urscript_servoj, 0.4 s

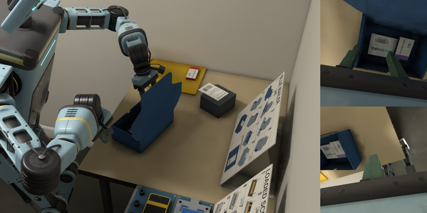R joints 99 52 -93 138 -109 74 -62, 345 -146 141, 14 22 -96, -49 -83 -26, 0. L joints 92 39 -83 111 66 -78 41, 487 131 122, 24 -14 -96, -50 -86 0, 64. Torso joints 465. Base. Camera 628 -1142 1131, -6 77 -64, 100 8 0
servoj([1.7247, 0.9123, -1.6204, 2.4048, -1.9097, 1.2887, -1.0840]) # right
rq_move(255) # right
servoj([1.6027, 0.6857, -1.4541, 1.9307, 1.1456, -1.3670, 0.7205]) # left
rq_move(108) # left
set_torso([0.465])
set_base([0.000, 0.000, 0.0000])

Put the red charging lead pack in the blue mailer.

servoj([1.7277, 0.9122, -1.6184, 2.4063, -1.9074, 1.2913, -1.0829]) # right
servoj([1.6033, 0.8618, -1.4338, 1.7608, 1.2164, -1.2740, 0.4776]) # left
rq_move(15) # left
set_base([0.000, 0.000, -0.0002])
